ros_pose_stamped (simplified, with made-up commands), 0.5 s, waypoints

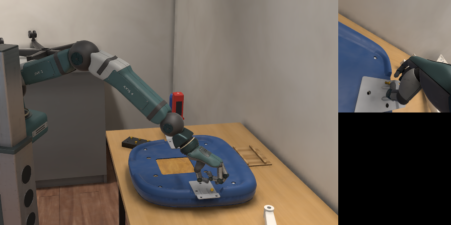R -25 -744 88, -1 -11 -99, -14 -98 11, 9, tips 17 30 106, 18 64 108, 7 43 74. Base. Camera -1284 -861 787, 92 19 -34, 21 -98 3
pose: {position: {x: -0.0254, y: -0.7436, z: 0.0876}, orientation: {x: 0.996, y: -0.069, z: -0.003, w: 0.057}}
gripper: {position: 0.0086}
thumb: {thumb_x: 0.0171, thumb_y: 0.0299, thumb_z: 0.1061}
index: {index_x: 0.0176, index_y: 0.0638, index_z: 0.1080}
middle: {middle_x: 0.0065, middle_y: 0.0432, middle_z: 0.0737}
base: {forward: 0.0000, left: 0.0000, turn_left: 0.000}

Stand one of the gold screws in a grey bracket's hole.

pose: {position: {x: -0.0284, y: -0.7451, z: 0.0649}, orientation: {x: 0.997, y: -0.068, z: -0.003, w: 0.031}}
gripper: {position: 0.0084}
index: {index_x: 0.0173, index_y: 0.0638, index_z: 0.1079}
middle: {middle_x: 0.0065, middle_y: 0.0432, middle_z: 0.0738}
